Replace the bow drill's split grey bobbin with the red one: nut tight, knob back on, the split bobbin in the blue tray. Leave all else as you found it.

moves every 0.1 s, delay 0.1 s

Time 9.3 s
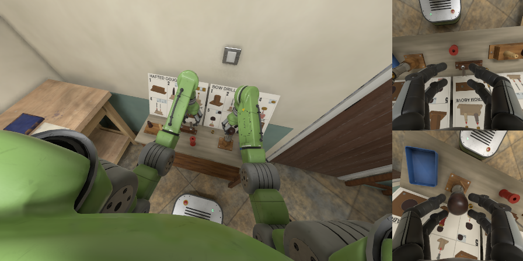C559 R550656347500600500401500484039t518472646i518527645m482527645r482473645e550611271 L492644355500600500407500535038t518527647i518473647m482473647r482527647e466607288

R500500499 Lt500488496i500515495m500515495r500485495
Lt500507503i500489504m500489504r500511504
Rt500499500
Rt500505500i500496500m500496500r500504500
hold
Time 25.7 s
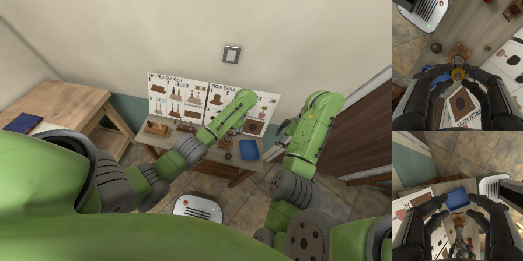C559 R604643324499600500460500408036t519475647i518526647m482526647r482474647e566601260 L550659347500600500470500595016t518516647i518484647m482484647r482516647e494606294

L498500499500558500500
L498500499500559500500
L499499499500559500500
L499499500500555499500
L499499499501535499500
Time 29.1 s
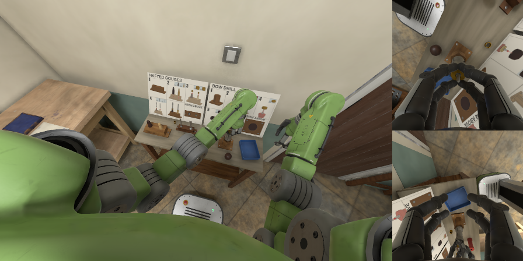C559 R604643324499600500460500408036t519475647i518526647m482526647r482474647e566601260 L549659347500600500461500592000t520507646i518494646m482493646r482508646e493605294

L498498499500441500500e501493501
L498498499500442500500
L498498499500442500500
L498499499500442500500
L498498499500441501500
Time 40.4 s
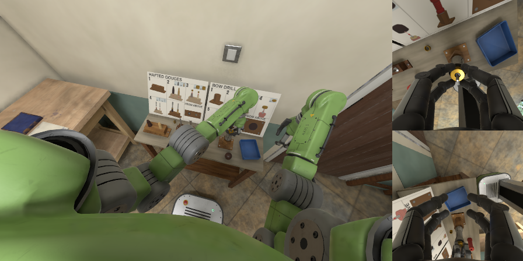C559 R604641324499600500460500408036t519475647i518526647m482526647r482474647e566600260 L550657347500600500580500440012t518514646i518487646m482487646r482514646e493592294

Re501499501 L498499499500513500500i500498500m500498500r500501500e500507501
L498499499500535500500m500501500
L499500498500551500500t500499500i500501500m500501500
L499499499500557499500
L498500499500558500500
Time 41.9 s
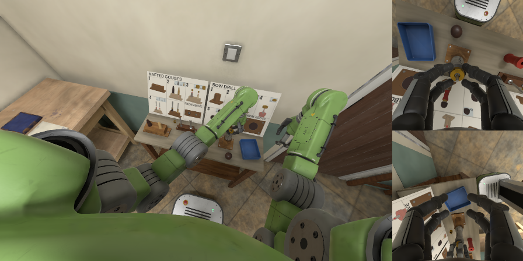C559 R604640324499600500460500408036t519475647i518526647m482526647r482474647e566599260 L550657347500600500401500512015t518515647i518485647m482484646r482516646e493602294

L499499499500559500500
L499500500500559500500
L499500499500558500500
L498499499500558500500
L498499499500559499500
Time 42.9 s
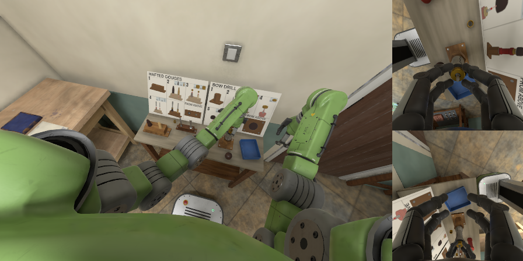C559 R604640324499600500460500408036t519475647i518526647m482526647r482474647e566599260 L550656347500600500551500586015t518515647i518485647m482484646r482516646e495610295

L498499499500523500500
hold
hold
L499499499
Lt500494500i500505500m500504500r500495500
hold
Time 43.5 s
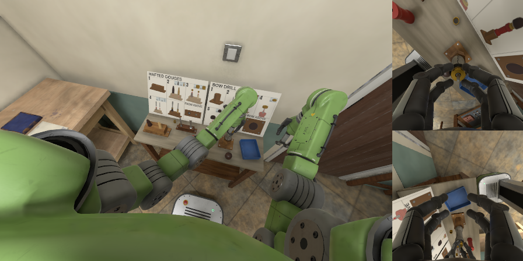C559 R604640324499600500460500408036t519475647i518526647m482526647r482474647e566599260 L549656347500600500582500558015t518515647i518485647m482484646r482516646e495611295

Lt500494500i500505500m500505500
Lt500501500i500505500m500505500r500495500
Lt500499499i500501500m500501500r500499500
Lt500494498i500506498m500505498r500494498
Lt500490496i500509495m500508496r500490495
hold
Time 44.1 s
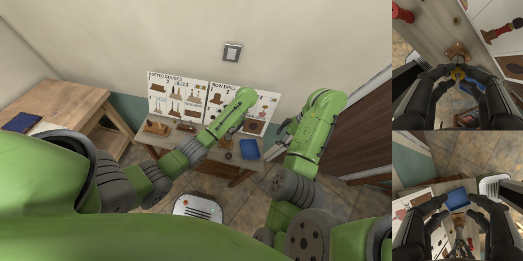C559 R604640324499600500460500408036t519475647i518526647m482526647r482474647e566599260 L550656347500600500581500558006t518511647i518489647m482489647r482512647e495611295

L499499499500488500500i500509496m500509496r500491496
L499499499500466500500i500507497m500508497
L499499499501449499500
L498499499501442500500
L499499499500441500500t499494498i500509497m500510496r500490496
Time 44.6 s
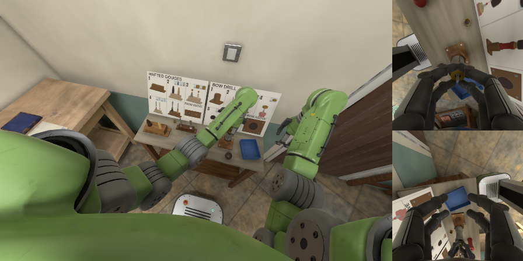C559 R604640324499600500460500408036t519475647i518526647m482526647r482474647e566599260 L550657347500600500551500586000t519507645i518492645m482490646r482510646e494610294

L499499499500441500500t499493497i500510496m500511495r500489495
L499499499500442500500i500511495m500512495r500488495
L499499499500442500500
L499499500500441500500e500493501
L498499500500441500500i500509496
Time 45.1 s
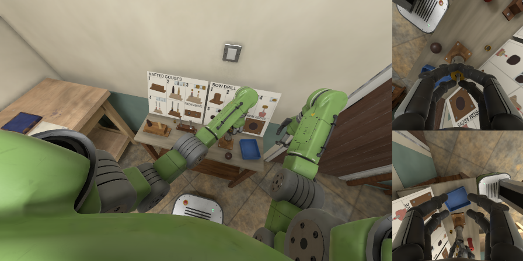C559 R604640324499600500460500408036t519475647i518526647m482526647r482474647e566599260 L550657347500600500461500592000t519505645i518494645m482491645r482509646e494605294

L498499499500441500500
L498499499500442500500
L498499499500442500500
L498499499500442500500
L498499499500441500500
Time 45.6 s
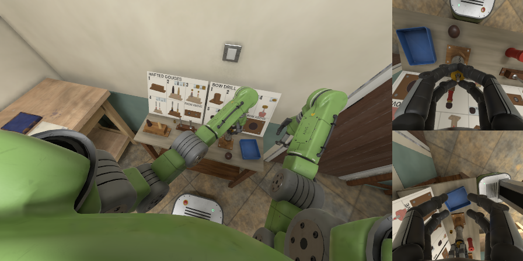C559 R604641324499600500460500408036t519475647i518526647m482526647r482474647e566599260 L550657347500600500401500512000t519504645i518494645m482491645r482509646e493600294

L498499499500441500500e500492501
L498499499500441500500e500498501
L499499499500442500500
Re501499501 L499499499500442500500e500501501
L498499499500441500500
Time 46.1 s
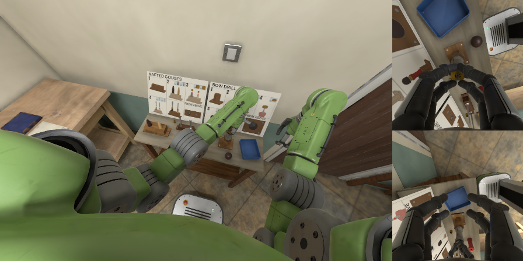C559 R604640324499600500460500408036t519475647i518526647m482526647r482474647e566599260 L550657347500600500448500414000t519504645i518494645m482491645r482509645e493597294

Re501499501 L498499499501441500500e500503500
L499499499501441500500
Re501499501 L499499498500442500500e500502501
L499499499500442500500
Re501499501 L499499499500442500500e500500501
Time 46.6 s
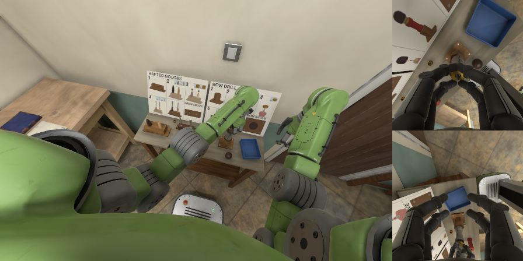C559 R604639324499600500460500408036t519475647i518526647m482526647r482474647e566597260 L550656347500600500549500413000t519504645i518494645m482491645r482509646e493596294

L499499499501441500500e500500500
L498497499500454500500
L499493499500476500500
L499490499
L499489499t499496499i500507497m500509497r500490496
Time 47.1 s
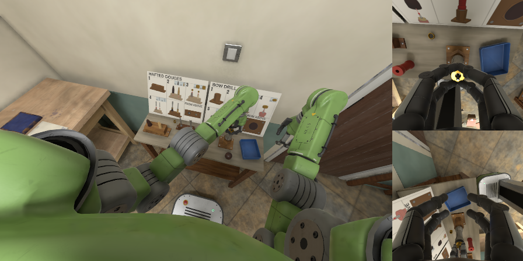C559 R604640324499600500460500408036t519475647i518526647m482526647r482474647e566598260 L550655347500600500597500477000t519504645i518494645m482492645r482509646e493595294

L498491499t499498499i500505498m500507497r500492497
Lt499497499
Li500506498
L499499499
hold
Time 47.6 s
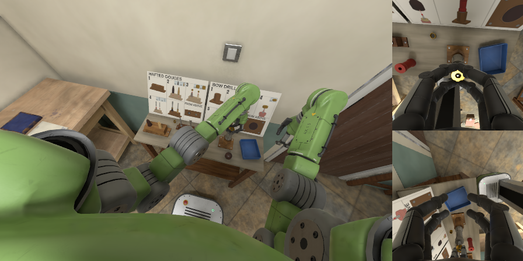C559 R604640324499600500460500408036t519475647i518526647m482526647r482474647e566598260 L549652347500600500597500477000t520504645i518494645m482491646r482510646e493594294

Rt499498500i500501500m500501500r500499500 L499491499
L498478499
R491499502500502499500 L488470501
R478500507500505499500r500499500 L472474504
R464501513500508500500 L456483507
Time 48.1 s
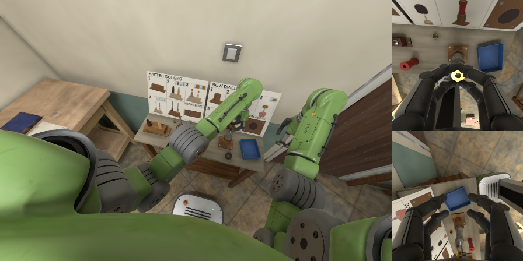C559 R604640324499600500460500408038t518473647i518527647m482527647r482474647e566598260 L549647347500600500597500477000t520504645i518494645m482491646r482510646e492590293

R453501517500511500500 L448492509t499496498i500508496m500510496r500489495
R448501520500512500500 L445497510t499495498i500510496m500511496r500488495
R447502520501513500500 L446499510t499494497i500510495m500511495r500487494
R448502520501513500500 L446499510m500511495
R448502520500513500500 L447500510i500510495m500511495
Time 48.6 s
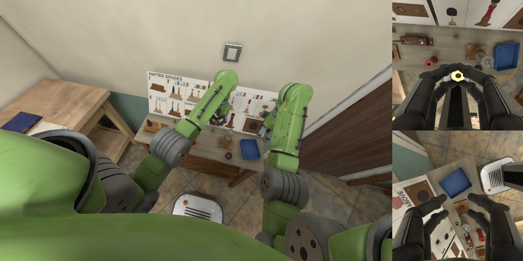C559 R582641334500600500443500418038t518473647i518527647m482527647r482473647e559601263 L524640352501600500597499477000t520504645i518495645m482492646r482509646e479590290

R449502519500512500500 L447499509
R450502519501512501500e485499514 L446499509
R456505516501511501500 L446499509
R464509513501509501500 L447499509t499496499i500508497m500509497r500489496
R477517508501506500500 L447500509t499495498i500509496m500510496r500488495
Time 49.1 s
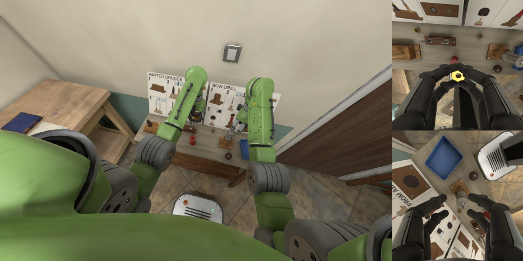C559 R556644344501600500426500432038t518473647i518527647m482527647r482473647e552604270 L497641358501600500597499477000t520503645i518495645m482493645r482509646e467596288

R489523504 L448499509r500487494
R497528500 L449498509r500487495
R500529498 L449499508t498494497i500511495m500511495r500486494
R501525498 L452498508t498497499i500507498m500507497r500490497
R501519499 L456498507t498496498i500508496m500508496r500489495
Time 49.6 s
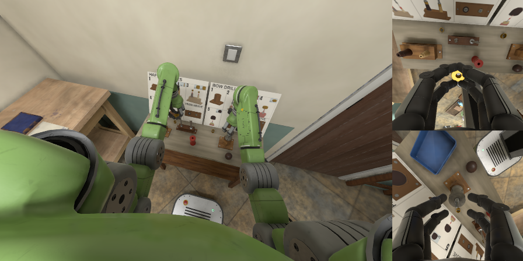C559 R550655347501600500423500437038t518473647i518527647m482527647r482473647e550612272 L473641363501600500597499477000t520503645i518495645m482493646r482509646e459597289

R501512499 L462498507t499495498i500509496m500510496r500488495
L468499505t499496498i500508496m500509496r500488495
L476499503i500507497m500507497r500490496
L483498502
L490498501
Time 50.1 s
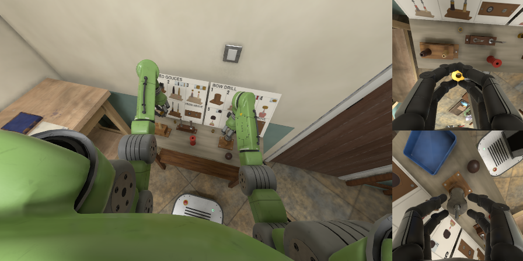C559 R550662347501600500423501436038t518473647i518527647m482527647r482473647e550615271 L452641367500600500597499477000t520503645i518495645m482493646r482509646e453597292

L496498500
hold
hold
hold
L500499498
hold
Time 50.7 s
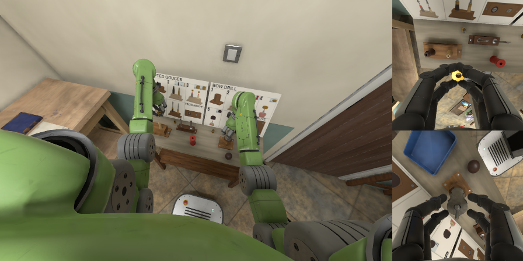C559 R550662347501600500423501436038t518473647i518527647m482527647r482473647e550615271 L449641368500600500597500477000t520503645i518495646m482493646r482509647e452597293

R502500498
hold
hold
hold
R500499499t500506500i500495500m500495500r500505500
hold
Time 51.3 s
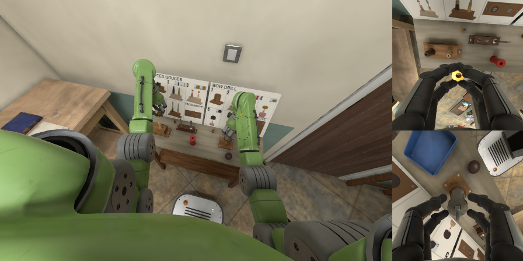C559 R550662347501600500423501436038t518473647i518527647m482527647r482473647e550615271 L449641368500600500597500477000t520503645i518495646m482493646r482509647e452597293

Rt500506500i500495500m500495500r500505500
Rt500506500i500495500m500495500r500505500
Rt500506500i500495500m500495500r500505500
Rt500506500i500495500m500495500r500505500
Rt500501500i500495500m500499500r500505500
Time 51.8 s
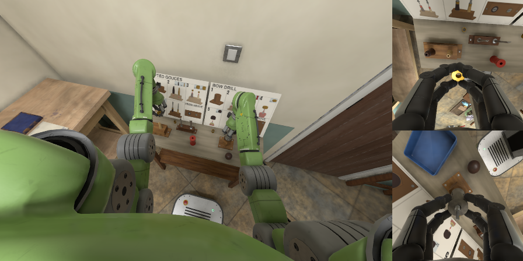C559 R550662347501600500423501436021t518482647i518520647m482520647r482481647e550615271 L449641368500600500597500477000t520503645i518495646m482493646r482509647e452597293

Rt500503499i500498499m500497499r500502499
Rt500509496i500489496m500488496r500510496
Rt500516494i500481492m500479492r500519492
Rt500519492i500475489m500474488r500524489
hold
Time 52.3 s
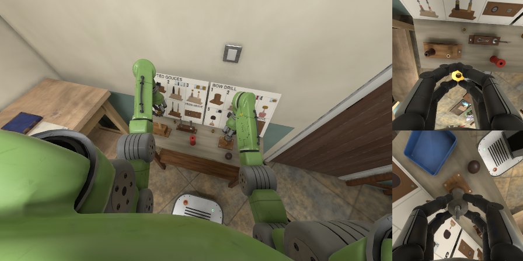C559 R550662347501600500423501436017t518485647i518517646m482518647r482483646e550615271 L449641368500600500597500477000t520503645i518495646m482493646r482509647e452597293

R500495499t500517492
R500489499m500476489
R500482499
R500478498
R501471498
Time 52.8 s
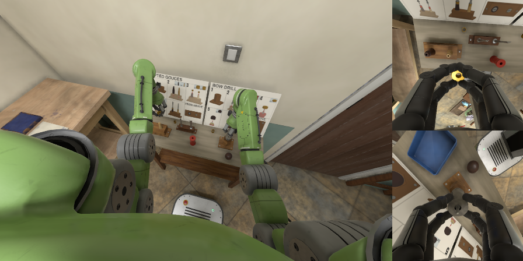C559 R550659347501600500423501436016t519485646i518517646m482517646r482484646e550613271 L449641368500600500597500477000t520503645i518495646m482493646r482509647e452597293

R501462499
R500457499
R500457499
R509466496
R525479490
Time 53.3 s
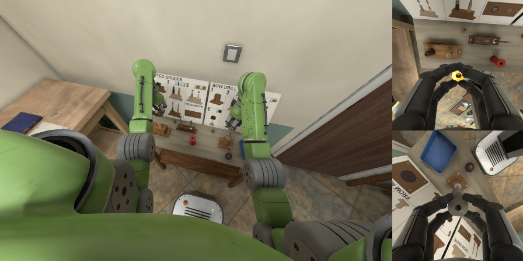C559 R550638347501600501423501436016t519485646i518517646m482517646r482484646e550602273 L449641368500600500597500477000t520503645i518495646m482493646r482509647e452597293

R538494485
R545506483
R547515482e515506489
R547519482e514508488
R544523484
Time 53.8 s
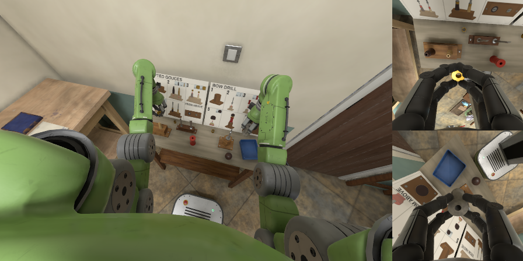C559 R571639339500600500423500436016t519486646i518517646m482517646r482484646e556600267 L449641368500600500597500477000t520503645i518495646m482493646r482509647e452597293

R539529485
R529535488
R518540492
R508539496
R503536498
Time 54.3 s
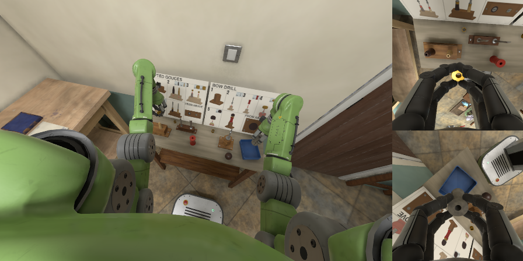C559 R586654334500600500423500436016t519486646i518517646m482517646r482484646e561609263 L449641368500600500597500477000t520503645i518495646m482493646r482509647e452597293

R500528499t498516493i501476489m501476489r501522490
R499521499
R499513499i501476489m501476489r501522490
Rt499516493i501476489m501476489r501522490
R500500499i501476489m501476489r501522490
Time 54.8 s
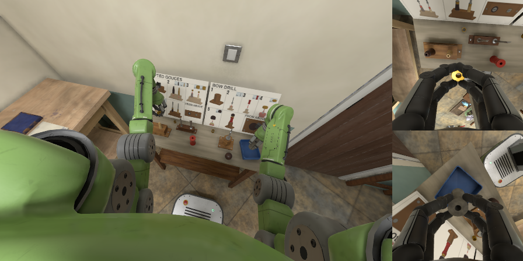C559 R586668334500600500423500436016t519485646i518517646m482517646r482484646e560616261 L449641368500600500597500477000t520503645i518495646m482493646r482509647e452597293

Ri501476489m501476489r501522490
Ri501476489m501476489r501522490
R500505499i501476489m501476489r501522490e500497501
R500516499i501476489m501476489r501522490
R500523498i502476489m502476489r502522490
R500525498i502476489m502476489r502522490
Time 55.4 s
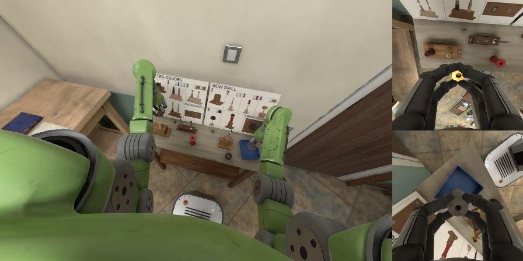C559 R586671334501600500423500436016t519485646i518517646m482517646r482484646e560617261 L449641368500600500597500477000t520503645i518495646m482493646r482509647e452597293

R500521499i502476489m502476489r502522490
R500517499i502476489m502476489r502522490
R500510499i502476489m502476489r502522490
Ri502476489m502476489r502522490
Ri502476489m502476489r502522490
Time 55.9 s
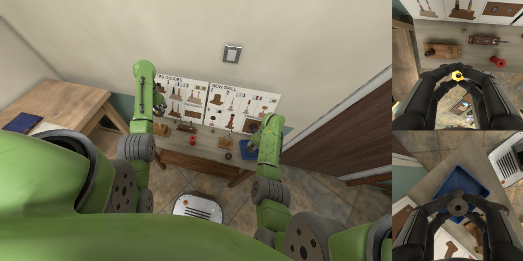C559 R586682334500600500423500436016t519485646i518517646m482517646r482484646e560621261 L449641368500600500597500477000t520503645i518495646m482493646r482509647e452598293

Ri502476489m502476489r502522490
Ri502476489m502476489r502522490
Rt499508497i501487496m501487496r501512496
Rt500499500i500499500m500499500r500501500
Ri500501500m500501500r500499500
Rt500499500i500502500m500501500r500499500
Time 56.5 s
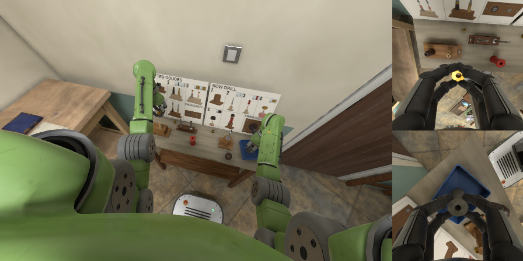C559 R586682334501600500423501436017t519485646i518517646m482518646r482483646e560621261 L449641368500600500597500477000t520503645i518495646m482493646r482509647e452598293

Rt500499500i500502500m500502500r500499500
Rt500498500i500502500m500502500r500498500
Rt500492500i500507500m500507500r500493500
Rt500492500i500506500r500492500
Rt500495500i500504500m500504500r500495500
Ri500501500m500501500r500499500
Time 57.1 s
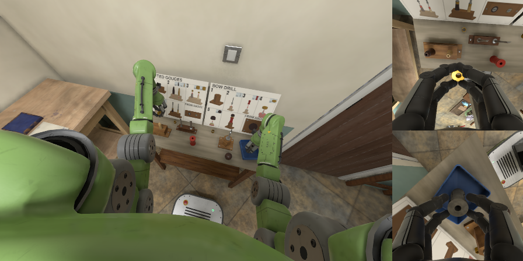C559 R586683334501600500423501436034t519475647i518525647m482525647r482475646e560621261 L449641368500600500597500477000t520503645i518495646m482493646r482509647e452598293

R500491499m500499500
R500477499
R497463500
R492454500
R484450501
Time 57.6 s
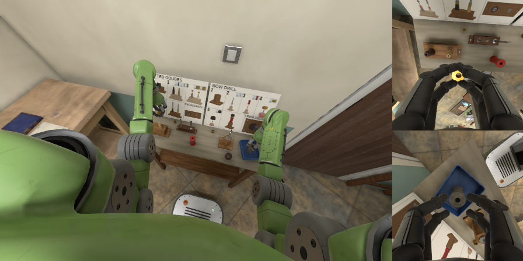C559 R586672334501600501423501436034t519475647i518525647m482525647r482475646e560619260 L448641368500600500597500477000t520503645i518495646m482493646r482509647e452598293

R475452503
R467458505
R460463506
R455472506499500501500
R451482506
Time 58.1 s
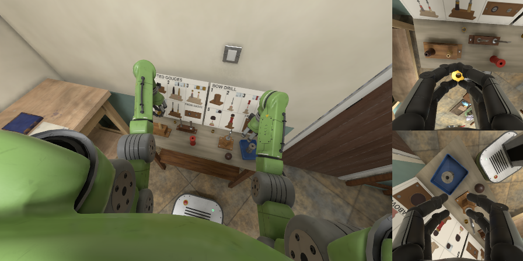C559 R573652336501600501423501437034t519475647i518525647m482525647r482475646e556609263 L449641368500600500597500477000t520503645i518495646m482493646r482509647e452598293

R448490507
R446496507
R446499507
R446499507
R447499507
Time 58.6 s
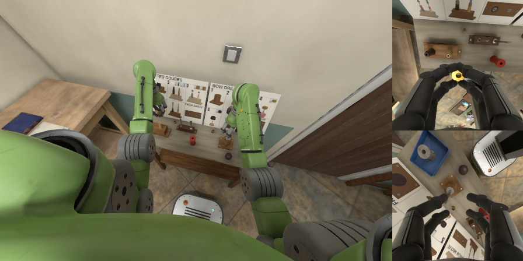C559 R543647341501600500423501437034t519475647i518525647m482525647r482475646e548607267 L449641368500600500597500477000t520503645i518495646m482493646r482509647e452598293

R447499507
R447501507
R448504507
R450511507
R453520506
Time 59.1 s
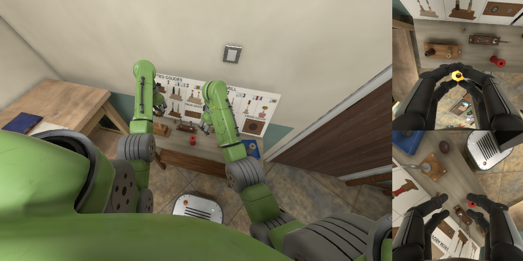C559 R515648346501600500423500437034t519475647i518525647m482525647r482475646e538607274 L449641368500600500597500477000t520503645i518495646m482493646r482509647e452598293

R459529505
R465534504e485510506
R473534503
R482533502
R491529501
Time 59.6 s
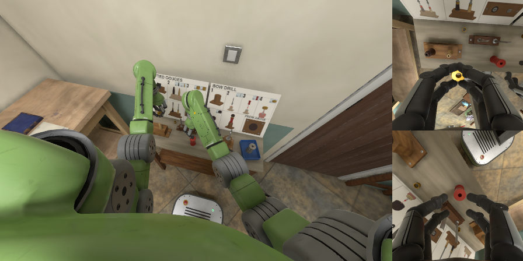C559 R496664348501600499423500436034t519475647i518525647m482525647r482475646e528612279 L449642368500600500597500477000t520503645i518495646m482493646r482509647e453598292

R498523499
R501515499
hold
hold
hold
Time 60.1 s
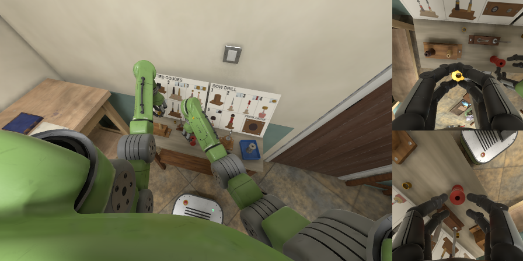C559 R495673349500600500423500437034t519475647i518525647m482525647r482475646e527616279 L449642368500600500597500477000t520503645i518495646m482493646r482509647e453598293

hold
R501508499t500498500i500502500m500502500r500498500
R501516499
R501520498
R501518498
R501516498
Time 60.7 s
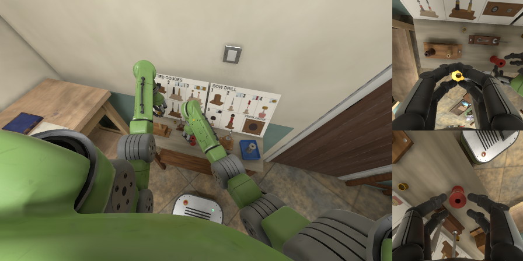C559 R495678349500600500423500436038t519473647i518527647m482527647r482473646e528618279 L449642368500600500597500477000t520503645i518495646m482493646r482509647e453598293

R501511499
R501506499
hold
hold
hold
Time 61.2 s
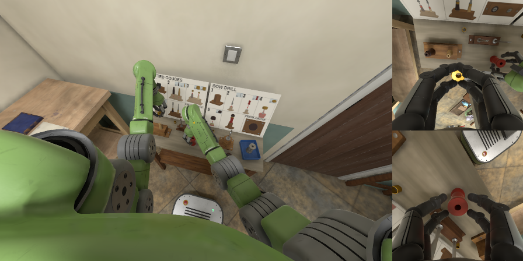C559 R495684349500600500423500437038t519473647i518527647m482527647r482473647e528619279 L449642368500600500597500477000t520503645i518495646m482493646r482509647e453598293

Rt500506500i500495500m500494500r500505500
hold
Rt500506500i500495500r500505500
Rt500506500i500495500m500494500r500505500
Rt500505500i500495500m500494500r500505500
Rt500506500i500495500m500494500r500505500
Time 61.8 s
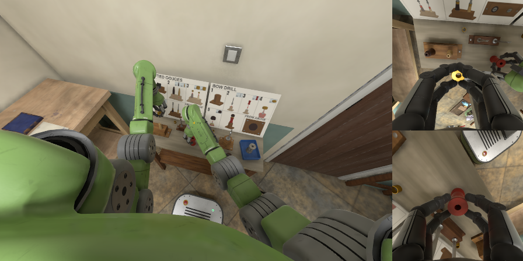C559 R495683349500600500423500437025t519480647i518522647m482521647r482479646e528619278 L449642368500600500597500477000t520503645i518495646m482493646r482509647e453598293

Rt500501500i500495500m500499500r500505500
Rt500502499i500498499m500497499r500501500
Rt499508496i500489496m500488495r500510496
Rt499515494i500481492m500478491r500518492
Rt500519492i500475489m500473488r500524489
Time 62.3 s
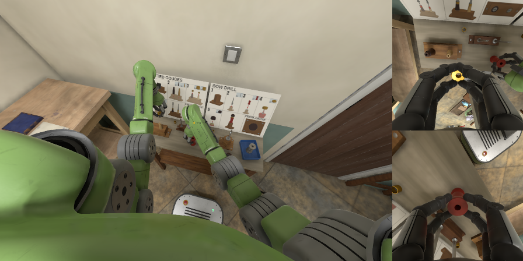C559 R495684349500600500423500437019t519483646i518518646m482517647r482483646e528619278 L449642368500600500597500477000t520503645i518495646m482493646r482509647e453598293

Rm500474488
R501493499
R501484499m500476489
R501471499
R503458498i500476489m500479490
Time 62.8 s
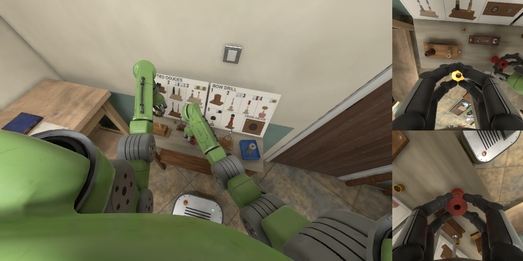C559 R495679349500600500423500437017t521484646i518517646m482514646r482485645e528619278 L449642368500600500597500477000t520503645i518495646m482493646r482509647e453598292

R510451498
R521451498
R532456498
R540461498
R545464498
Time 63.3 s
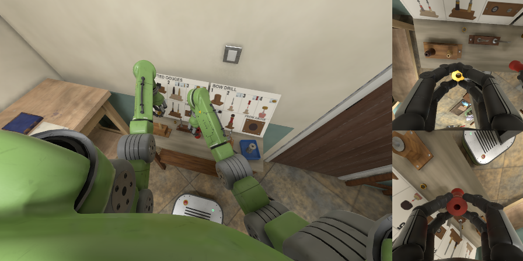C559 R504656348499600501423500436017t521485646i518517646m482513646r482485645e531612278 L449642368500600500597500477000t520503645i518495646m482493646r482509647e453598293

R546466498
R546466498t497517493i501476489m501480491r501520491
R546467498
R547471497
R548478497
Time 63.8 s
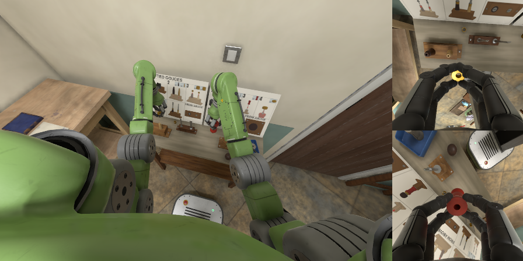C559 R527639348499600501423500436017t520484646i518517646m482513646r482485645e540603275 L449642368500600500597500477000t520503645i518495646m482493646r482509647e452598293

R546487497
R542495498
R534500498e512489497 Le500501501
R526502498t497512495i501483493m501487495r501513495
R516501498t497513494i501482492m501486494r501514494
